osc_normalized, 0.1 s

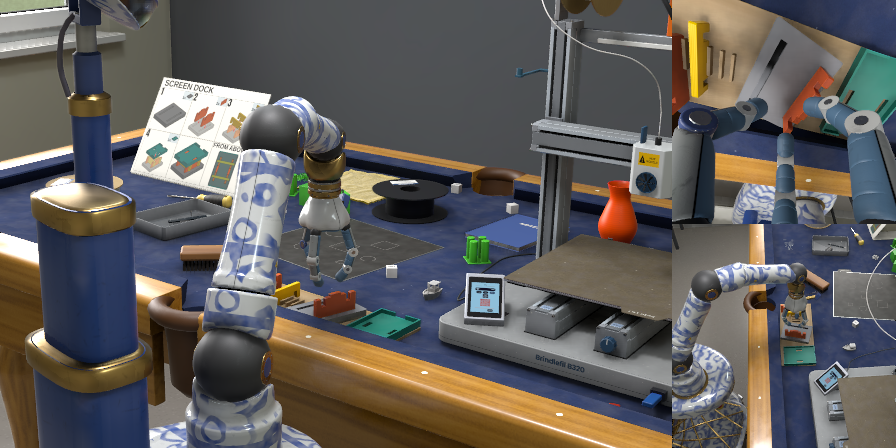R 466 271 92, -1 -1 -100, -7 -100 1, 38, tips 0 -26 146, 23 16 149, -23 15 148. Base. Camera -801 -1188 794, 63 71 -30, 75 -66 1

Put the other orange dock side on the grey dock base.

[-0.029, 0.118, -0.001, -0.006, -0.010, 0.049, 0.50, 0.000, 0.000, 0.000, 0.000, 0.000, 0.000, 0.000, 0.000, 0.000, 0.000, 0.000, 0.000]
